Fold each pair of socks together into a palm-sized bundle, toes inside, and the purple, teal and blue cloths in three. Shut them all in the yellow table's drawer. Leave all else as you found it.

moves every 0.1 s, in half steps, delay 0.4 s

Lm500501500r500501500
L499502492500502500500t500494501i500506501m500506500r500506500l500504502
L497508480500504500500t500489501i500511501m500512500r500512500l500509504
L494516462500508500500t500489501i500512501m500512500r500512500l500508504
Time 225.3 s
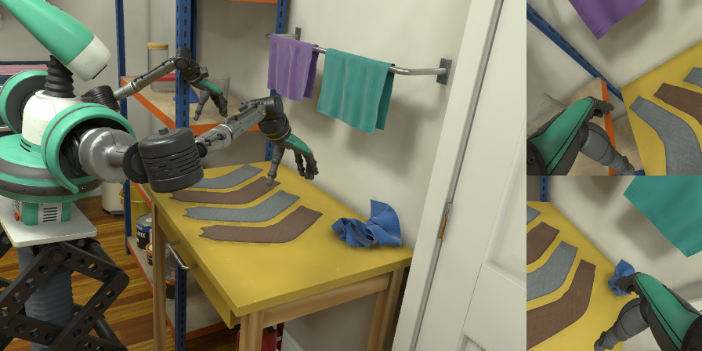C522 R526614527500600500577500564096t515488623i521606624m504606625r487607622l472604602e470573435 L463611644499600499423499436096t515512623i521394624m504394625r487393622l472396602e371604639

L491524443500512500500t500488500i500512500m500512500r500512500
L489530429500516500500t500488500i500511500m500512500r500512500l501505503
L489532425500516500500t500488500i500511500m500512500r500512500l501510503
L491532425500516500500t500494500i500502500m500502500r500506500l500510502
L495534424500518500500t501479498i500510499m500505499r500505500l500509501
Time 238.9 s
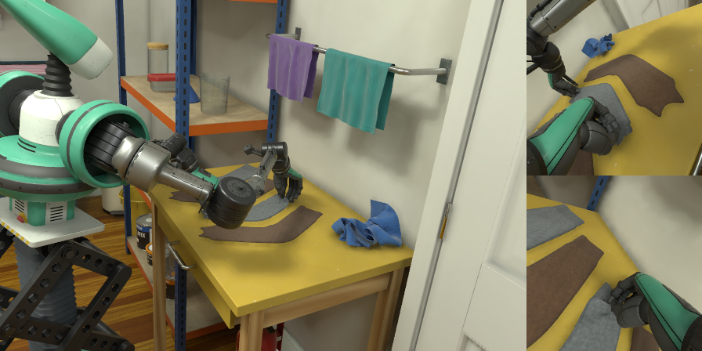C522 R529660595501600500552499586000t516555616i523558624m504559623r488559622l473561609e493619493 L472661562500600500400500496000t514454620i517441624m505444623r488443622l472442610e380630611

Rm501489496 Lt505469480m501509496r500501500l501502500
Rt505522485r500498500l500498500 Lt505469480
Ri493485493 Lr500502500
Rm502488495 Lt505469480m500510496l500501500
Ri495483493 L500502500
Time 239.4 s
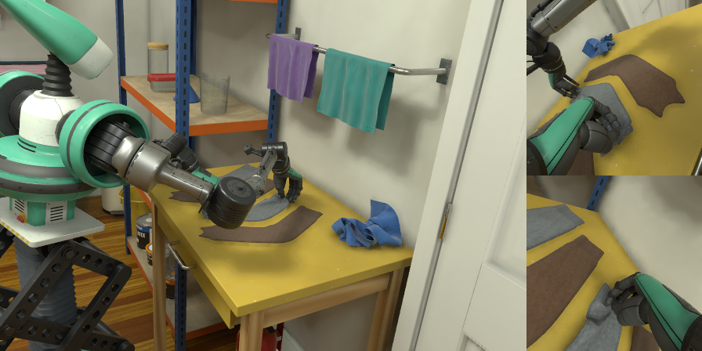C522 R529660595501600500552500586000t516556617i526553623m503559624r488556622l472557609e493619493 L473661563501600500400501496000t517453620i522441625m505445623r488445622l472443610e380630611

Rt508522485i500481491 Lt505475483i496516492r500501500l500501500
hold
Ri497485492m501485493r500499500
Li497518491l500501500
hold
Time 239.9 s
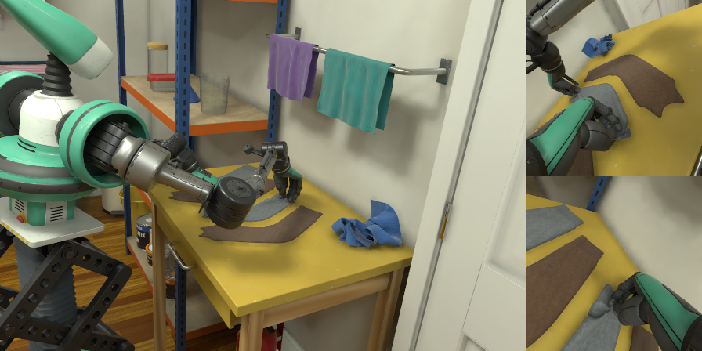C522 R529659595501600500552499586000t513557617i522553623m503561626r488554622l472556609e493619493 L473661562500600500400500496000t516446618i524449623m504444624r488447622l473445610e380630611

R500498500 L500496502
R500490500 L500488502
R500474502 L500474502m501512495r500501500
R499458504 L498458502e509478507
R497450505 L496448503t506475483
R495448505 L495446505
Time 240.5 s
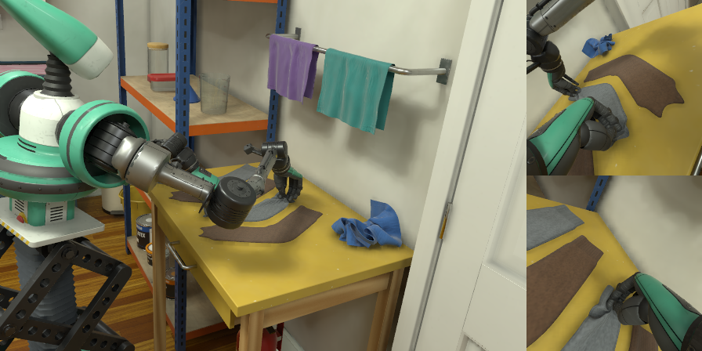C522 R529659595501600500552499586000t513557617i522550622m504562626r488553622l472556609e493619493 L473661563500600500400500496000t514446618i522447624m504444624r488448622l473447610e380630611

R493448509 L495448507
R492446513 L494446513
R491446520 L489444518
R487446524 L485446524
R482448529 L482450529
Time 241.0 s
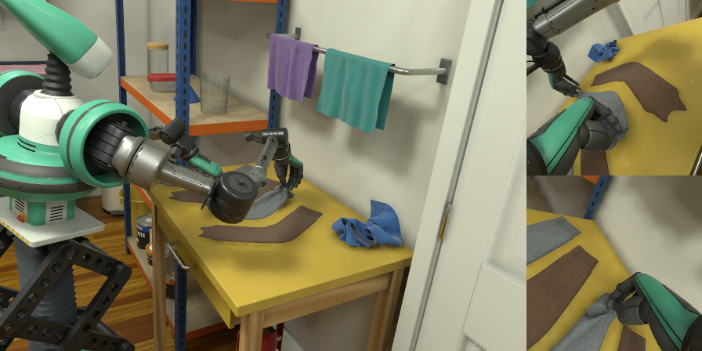C522 R528648596501600500552499586000t513557617i522550622m504562626r488553622l472556609e494616494 L472649564500600500400500495000t514446618i522448624m503444624r488449622l473447610e382626612

R480456531 L480456531
R481468535e501484534 L481468533
R481480535 L481478535
R479486536 L479486536
R477490538 L479490538
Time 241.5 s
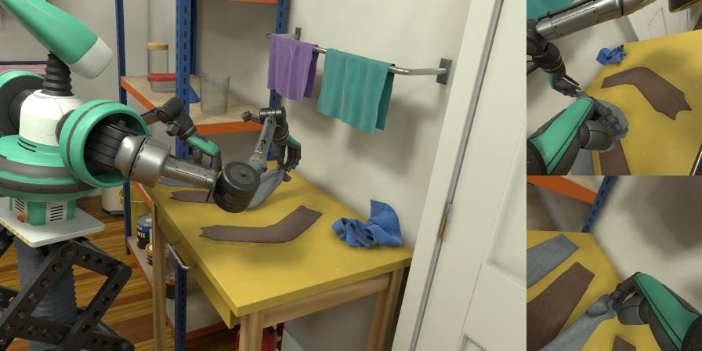C522 R526636601501600500552500586000t513557617i522550622m504562626r488553622l472556609e495612501 L469637569500600500400500495000t514446618i522448624m503444625r488449622l473447610e382621616

R476492540 L476494540
R474494544 L474494544
R475496546 L473494547e463494524
R473496549 L473494549
R471498549 L471496549
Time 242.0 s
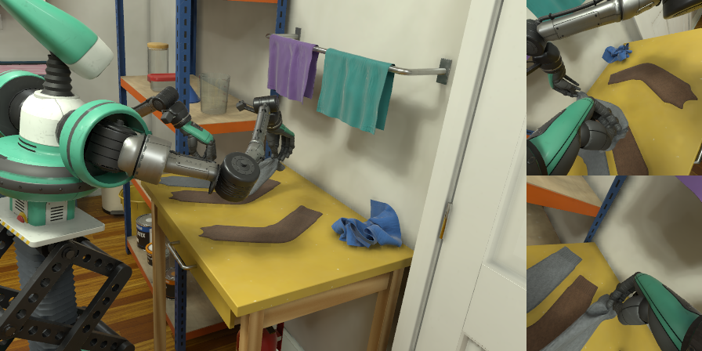C522 R520630612501600500552500586000t513557617i522550622m504562626r488553622l472556609e494610510 L463631579500600500400500496000t514446618i522448624m503444625r488449622l473447610e376620621

R469496549 L471498549
R474498542 L474498542
R480498531 L480498531
R491498518 L491498518
R497498507
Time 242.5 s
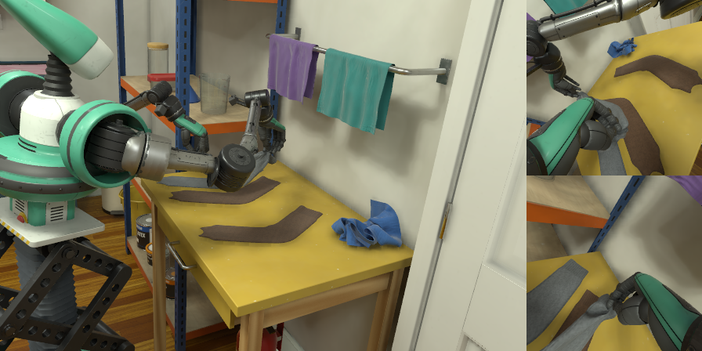C522 R513629624500600500552500586000t513557617i522550622m504562626r488553622l472556609e491609522 L456630591501600500400501496000t514446618i522448624m503444625r488449622l473447610e366619626

R500500500
hold
hold
L498500500
hold
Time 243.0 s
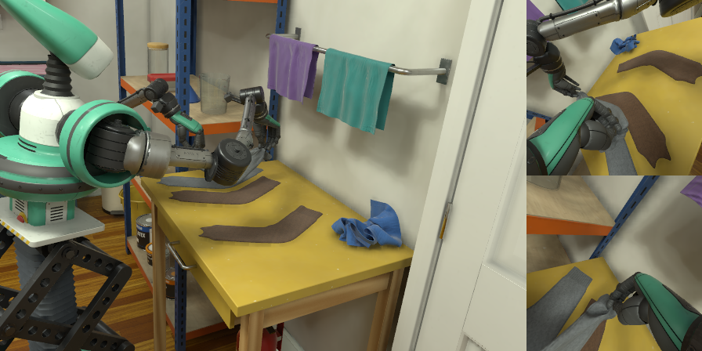C522 R509629630501600500552500586000t513557617i522550622m504562626r488553622l472556609e488608529 L453630597500600500400500496000t514446618i522448624m503444625r488449622l473447610e360620628

hold
R500500500
R497502505 L499502504
R494504511 L494504511
R489508518 L489508518
R485512524 L485512524
R484514527 L484516527
R484516527 L484518527
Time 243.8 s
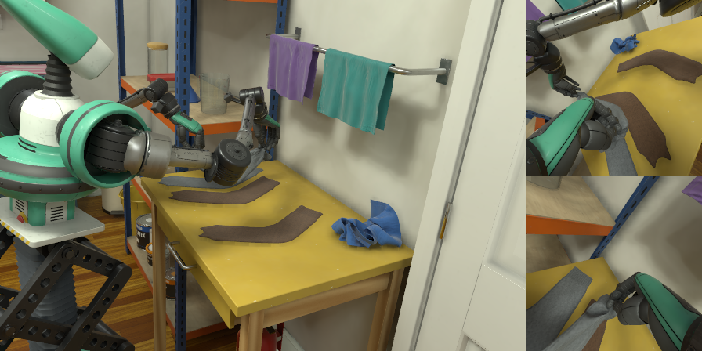C522 R509629630501600500552499586000t513557617i522550622m504562626r488553622l472556609e488608529 L453630597500600500400500496000t514446618i522448624m503444625r488449622l473447610e359620628

R485518524 L485518524
R485520522 L485520524
R485520522 L485520524
R485522522 L487522522
R487524522 L487524522
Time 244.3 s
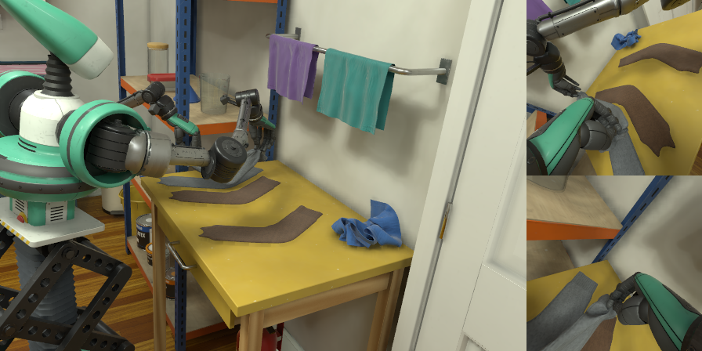C522 R505633637501600500552500586000t513557617i522550622m504562626r488553622l472556609e485608534 L449634604500600500400500495000t514446618i522448624m503444625r488449622l473447610e353621629

R489526520 L489526520
R487528520 L489528520
R489528518 L489528518
R489528518 L489528518
R490530516 L490528516
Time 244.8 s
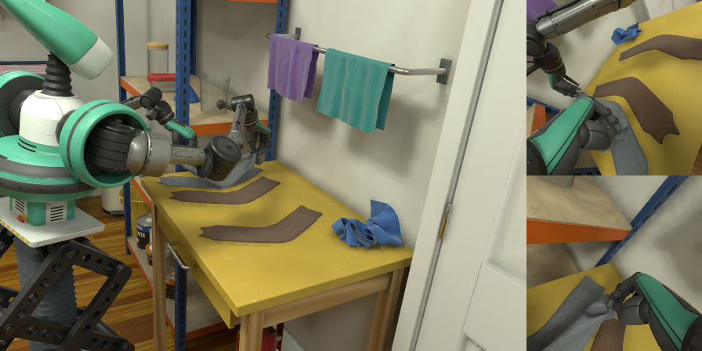C522 R502638642501600500552500586000t513557617i522550622m504562626r488553622l472556609e481609539 L446640610500600500400500496000t514446618i522448624m503444625r488449622l473447610e346623630

R492530513 L492530515
R494530511 L492532513
R494530511e491502507 L494532511
R493532509 L493534509
R495532509 L495534509
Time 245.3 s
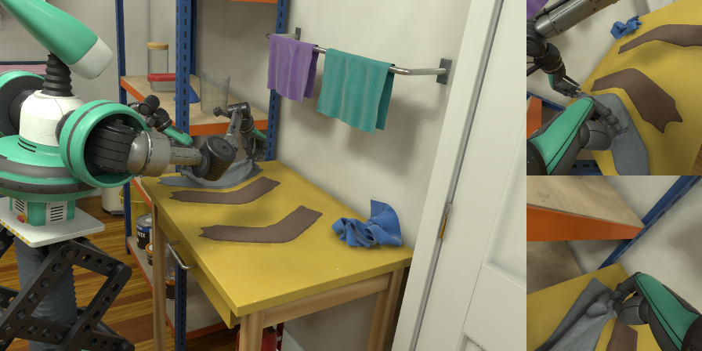C522 R499647648501600500552500586000t513557617i522550622m504562626r488553622l472556609e477611543 L443648615500600500400500495000t514446618i522448624m503444625r488449622l473447610e340626629

R495532507 L495532507
R495524505 L497524505
R498516502 L498516502
L500508500
L500502500
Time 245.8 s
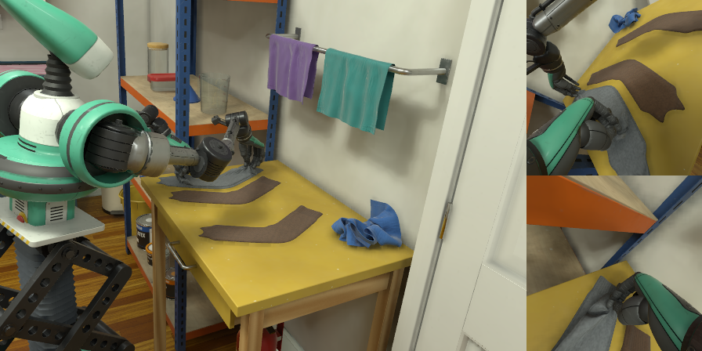C522 R498655650501600500552500586000t513557617i522550622m504562626r488553622l472556609e474613545 L441657618500600500400500496000t514446618i522448624m503444625r488449622l473447610e336628627

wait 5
R500502502t507519488i498488494r500501500 L498502500t506478486i498516492m502510495r500499500
R503502504t504504498i498496498m500490496r500503500l500502500 L496504501t503493496i499508497m501505498r500496500l500497500
R503502506t502484505i498506502m500496498r500506500l500506500 L494504499t501513504i500496501m501498500r500492500l500495500
R503502506t500475509i498511504m500502501l500505500 L494502499t501519506i499494502m500498501l499493500
R503500506t501472508i500514503m500507501r500507500l500507500 L494502499t501526506i499489501m501492501r500491500l499492500
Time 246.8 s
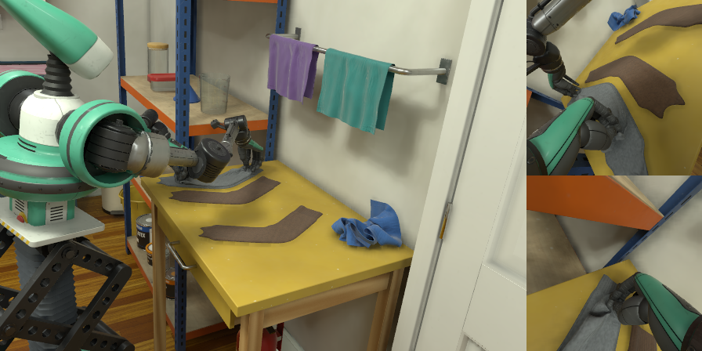C522 R497658651501600500552499586000t513557617i522550622m504562626r488553622l472556609e473614545 L441660618500600500400500495000t514446618i522448624m503444624r488449622l473447610e334629627

R503500504t501477508i500511503m501505501r500503500l500502500 L494502499t502522505i499492501m501496500r500497500l500496500
R503500506t501472508i500516503m501512501r500507500l500506500 L494502499t501515502i499488501m501491500r500494500l500493500
R503500506t501476509i500513504m501509502r500501500l500501500 L494502499t500503500i499492501m500495500r500498500l501497500
R503500506t501471508i500518504m501515502r500506500l500506500 Lt500505500i499487500m500491500r500493500l500492500
R503500504t503486504i500507502m500502501r500501500l500501500 L496502501t500500499i499491500m500495500r500497500l500497500
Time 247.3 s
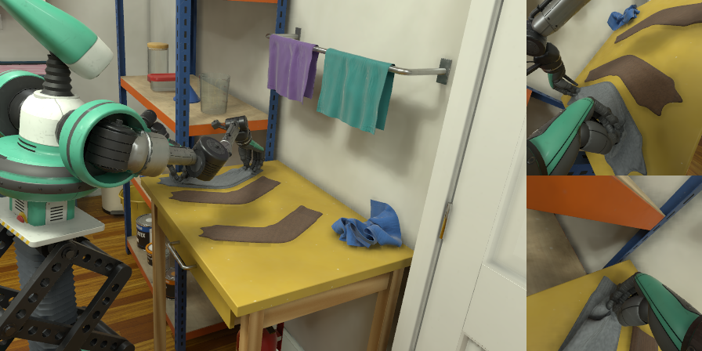C522 R498658652501600500552499586000t514557616i521549622m503557624r488559622l472561609e472613547 L440660618500600500400500495004t515461623i521443625m504441625r488441622l472440610e333629626

R505500503t502486501i500508501m500503500r500506500l500507500 L494502501t500504500i499488500m500491500r500493500l500493500
R505500505t501491501i500503501m500498500r500502500l500503500 L494500501m500494500r500496500
R503500506t501486500i500508500m500504499r500508500l500508500 L494500499t500506500i500490500m500492500r500494500l500493500
R503500506t500493500i500502500m500500499r500502500l500501500 L494500499m500494500r500496500
R503500504t500489500i500508500m500506500r500506500l500506500 L494500499t500506500i500493499m500493500r500494500l500495500
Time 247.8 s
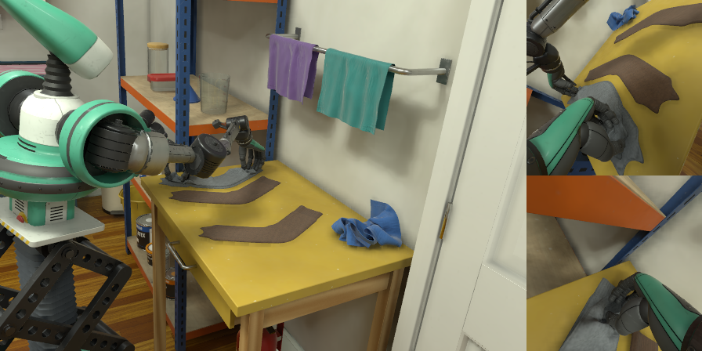C522 R498658653501600500552499586022t514530624i521564625m504570626r488566622l472568609e470612549 L438660618501600500400501496029t515475625i520430625m504430625r488433622l472431610e331629626

R503500504t500494499i500503500m500503500r500502500l500502500 L496500499t500505500i500495499m500495500r500495500l500495500
R503500506t500490499i500508500m500508500r500508500l500508500 L496500499t500505500i500495500m500495500r500495500l500495500
R503500506t500495499i500503500m500503500r500504500l500503500 L494500501t500505500i501496500m500495500r500495500l500495500
R503500506t500492499i500507500m500507500r500508500l501507500 L494500501t500505500i501496500m501495500r500495500l500496499
R503500504l500505500 L494500501i501498500
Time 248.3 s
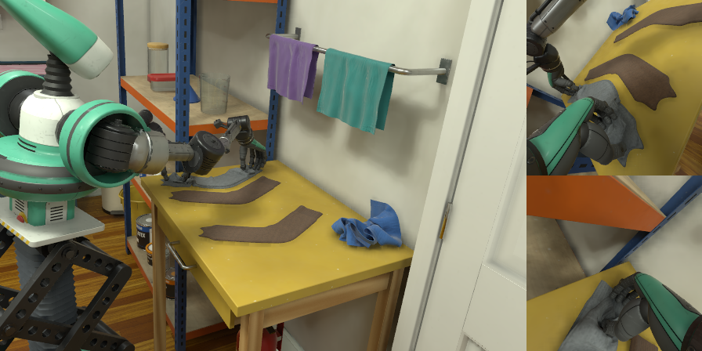C522 R499658655501600500552500586039t516517624i521571626m504571625r488572622l472574609e469611550 L436660618500600500400500495046t515480624i520419625m504420625r488426622l472423610e330629626

Rt500496500 Li500500501m500499501
R500498502t499499501 Li500502501m500501501l500499500
R500490500t499501501 L500490498i500503501m500502501
R500480500t499502501 L500480498i500504500m500503500
R502470500t500504501 L500470500i500504500m500503500
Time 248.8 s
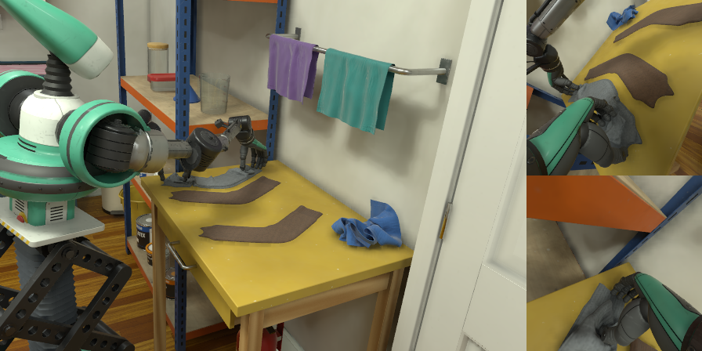C522 R500659656501600500552500586058t516507623i521580626m504580625r488581622l473583609e467609553 L435660618500600500400500495059t515488624i521413624m505413625r488418622l472417609e328628626

R500462500t500505500 L502462500m500503500
R500464500 L500464498
R500470498 L500470498
R500482500t500501500 L500482500
L500492500
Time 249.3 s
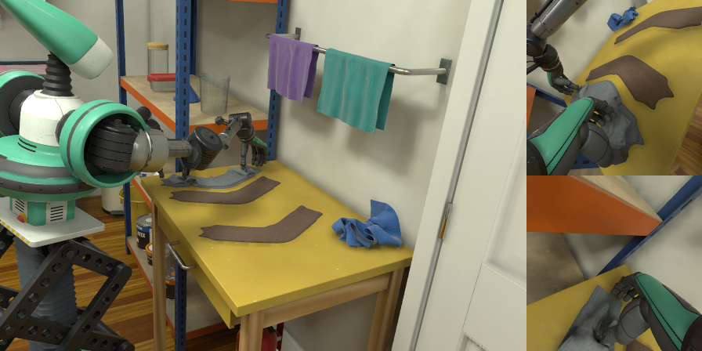C522 R500656656501600500552499586060t515507624i521582626m504582625r488583622l472584609e467608553 L435658618500600500400500495057t515488624i521416625m504416625r488418622l472416609e329627627

R500500500
hold
L498500500
L494500503 B500499498
L489500506500498500500 B501498496
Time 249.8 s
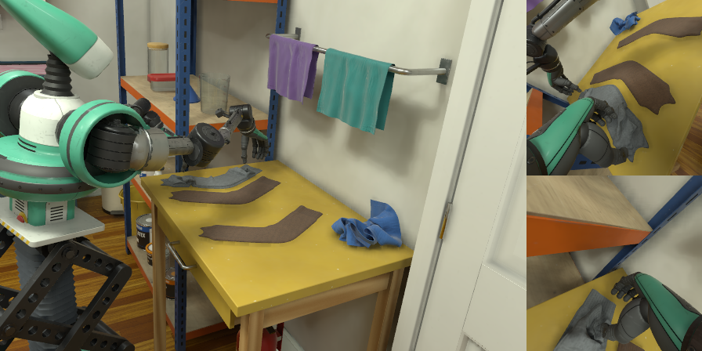C522 R500649656501600500552499586055t515512624i521582626m504582625r488583622l472584609e468606552 L435651618500600500400500495055t515488624i521418625m504418626r488418622l472416609e330625628

L483500507500496500500 B501497492
L477500510500494500500e472486502 B502496489
L470500515500494500500 B502494486
L464498518500494500500 B503493484
L460500518500494502500 B503493482
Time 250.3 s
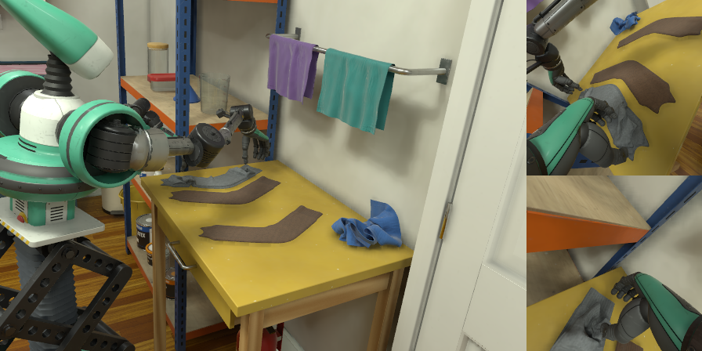C522 R502649655501600500552499585055t515512624i521582626m504582625r488583622l472584609e469606552 L435651618500600500400500495055t515488624i521418625m504418626r488418622l472416609e330625628

L455498521500492502500 B503492479
L451500522500490500500 B503491478
L449500522500490500500 B504490477
L449500522500492500500 B504491477
L449500524500492500500 B504491476
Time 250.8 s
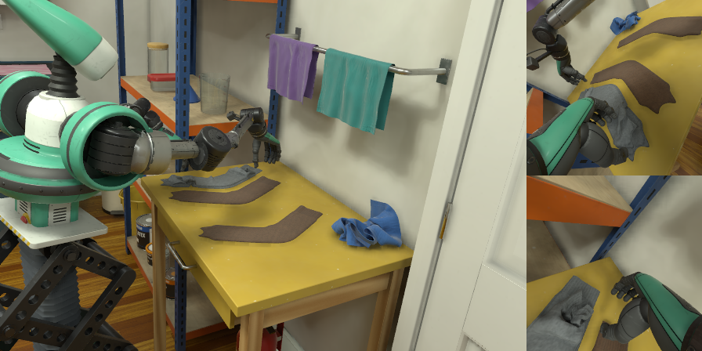C522 R513649647501600500557499582055t515512624i521582626m504582625r488583622l472584609e473606546 L435651618500600500400500495055t515488624i521418625m504418626r488418622l472416609e329622630

L449500524498490500500 B504491477
L451500524500490500500 B504491478
L455498521500492502500 B503491479
L458500518500494502500 B503492481
L464500516500494500500 B502493483
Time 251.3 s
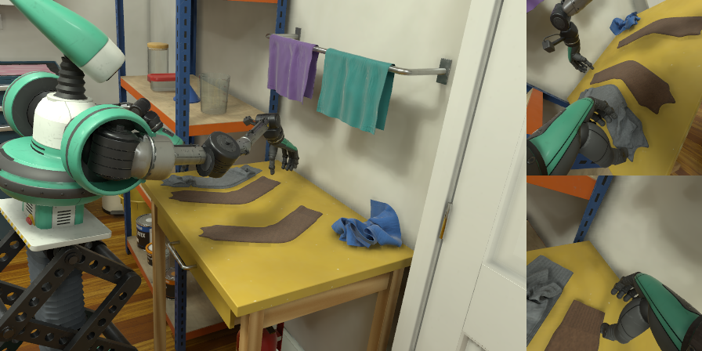C522 R528649633501600500564499577055t515512624i521582626m504582625r488583622l472584609e480606536 L435651618501600500400501495055t515488624i521418625m504418626r488418622l472416609e327614630

L470500515500494500500 B502495486
L474500512 B502496489
L481500509500496500500 B502497492
L489500506 B501498495
hold
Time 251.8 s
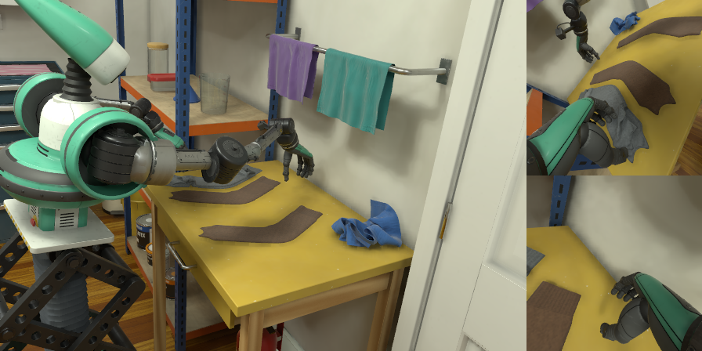C522 R540649620501600500569499572055t515512624i521582626m504582625r488583622l472584609e485606527 L435651618500600501400500495055t515488624i521418625m504418626r488418622l472416609e327601630

hold
hold
hold
hold
R502500486500498500500t500501500i500499500m500499500r500499500 L502502498
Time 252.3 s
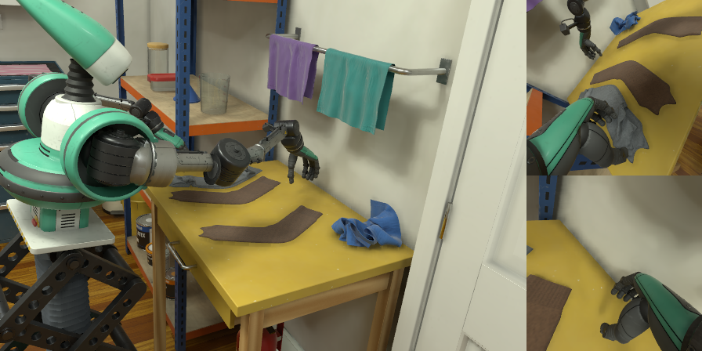C522 R543649617501600500571499571055t515512624i521582626m504582625r488583622l472584609e487606523 L435651618500600501400500495055t515488624i521418625m504418626r488418622l472416609e327595629

R505498469500496500500t500505500i500495500m500495500r500495500l500494500 L502504498500498500500
R510498444500492500500l500491500 L502508498
R511498427500488502500t500505500i500495500m500495500r500495500l500496500 L502510498500496500500
R512500421500488502500t500504500i500495500m500495500r500495500l500496500 L503512495500496500500
R513500423500488502500t500504500i500495500m500496500r500495500 L503512495500496500500
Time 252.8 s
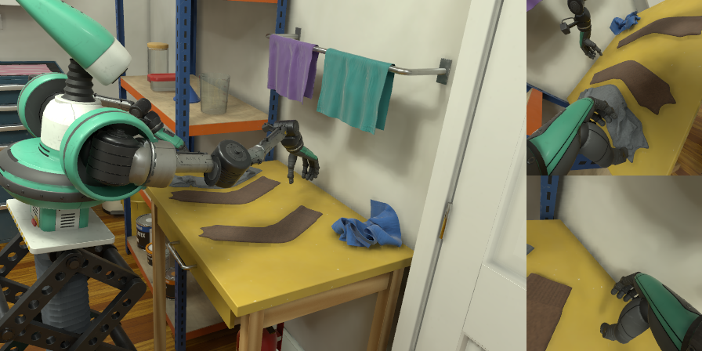C522 R543649615501600500570499572054t515512624i521581626m504581625r488582622l472584609e488606522 L435651618500600500400500495055t515488624i521418625m504418626r488418622l472416609e327595629

R511498427500488502500t500504500 L502512498500496500500
R510498434500490502500t500504500i500497500 L502512500
R509498440500490500500t501512498i499494499m500497499 L502512498500498500500
R508500446498490500500t500501500i500499500m500499500 L500514498
R507500454498492500500i500502500 L500514500
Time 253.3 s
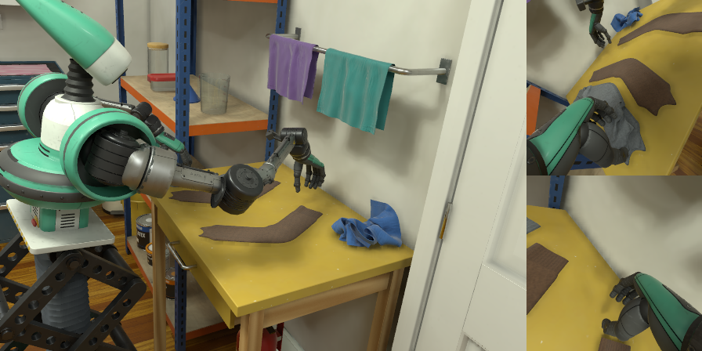C522 R546649597501600500563499578039t515519624i521573626m504573625r488574622l472576610e496614503 L436654617500600500400500492055t515488624i521418625m504418626r488418622l472416609e328597629

R504502461500494502500e506498463 L500514500
R505502465500494502500 L500512500
R505502467500494500500 L500512500
R504504473500496500500t500499500 L500512500
R501504480500496500500 L500510500
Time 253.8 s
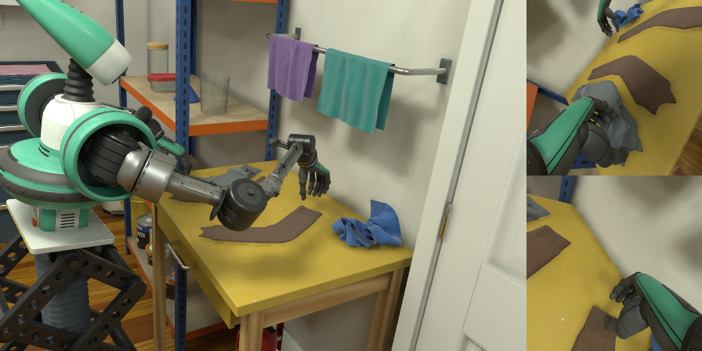C522 R548649583501600500556500583032t515524624i521570625m504572625r488573622l472575610e499617488 L436657617500600500400500490055t515488624i521418625m504418626r488418622l472416609e329599629

R500502486 L498508500
R501502492 L498508500m499500500
L498508500
hold
hold
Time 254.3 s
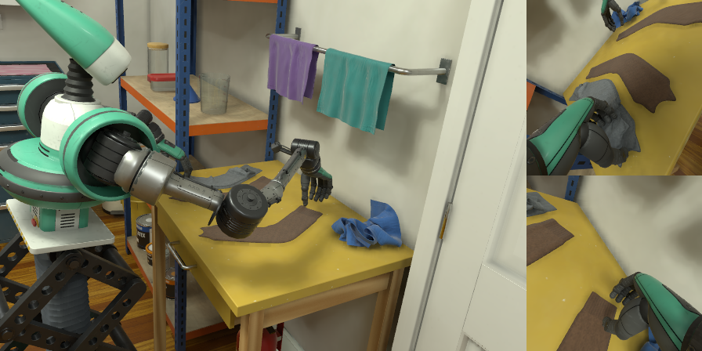C522 R549650575500600500552499585036t515521624i521572625m504572625r488573622l472575610e499618480 L436660617501600500400501491055t515488624i521418625m504418625r488418622l472416609e329600629

L500506500t500497500i500502500r500505500l500505500
L502506502t500491499i500505500m500502500r500506500l500506500
L502506502t501484498i500508500m500504500r500506500
L502506502t501483497i500510499m500505499r500504500l500504500
L502506502t501486498i500510499m500506500r500505500l500504500
L502506502t500490499i500510499m500507500r500506500l500506500
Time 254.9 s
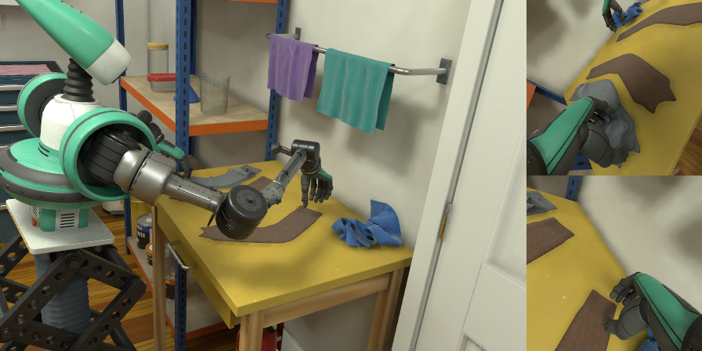C522 R549650575500600500552500585036t515521624i521572625m504572625r488573622l472575610e499618480 L437661617501600500400501491053t515487624i521419625m504419625r488420622l472418609e329600629

R500498500 L502506500t500493499i500508499m500506500r500506500l500506500
L502506500t500494499i500508499m500506500r500506500l500506500
L502506502t500494499i500507499m500505500r500505500l500506500
R500500500 L502504502i500506500m500504500r500505500
L502504502t500496499i500505500m500504500r500504500l500504500
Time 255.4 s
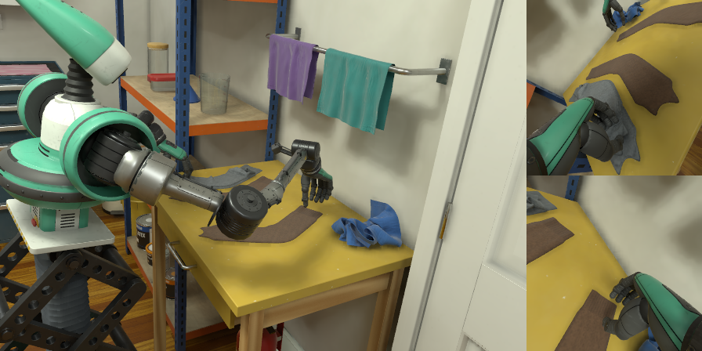C522 R549650575500600500552500585036t515521624i521572625m504572625r488573622l472575610e499618480 L438661617501600500400501491022t516467622i521430624m504428624r488428622l472426609e330602630

L502504502t500496499i499505499m500504500r500504500l500504500
L502504502t500496499i499505499m500504500r500504500l500504500
L504504499t500496499i500505499m500503500
L504504499m500503500r500503500l500503500
L504504501t501496499i500504500
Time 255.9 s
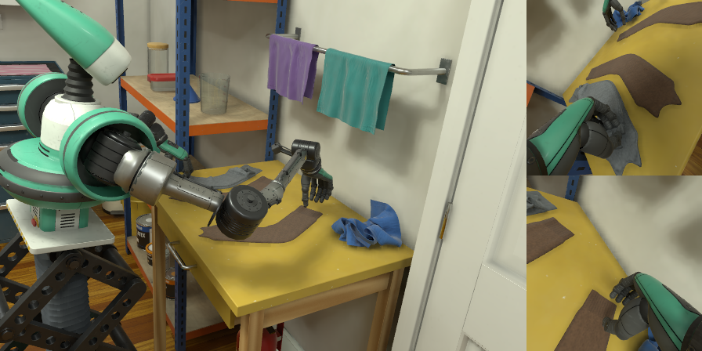C522 R549650575500600500552500585036t515521624i521572625m504572625r488573622l472575610e499618479 L439661617501600500400501490008t516460621i521438624m504435624r488436622l472434609e331604630

Lt501495498m500502500r500502500l500502500
L504504499t501494498i500504499m500502500r500502500l501502500
L504504501r500502500
L504504501t501493498i500504499m500502500l500502500
L504504501r500501500
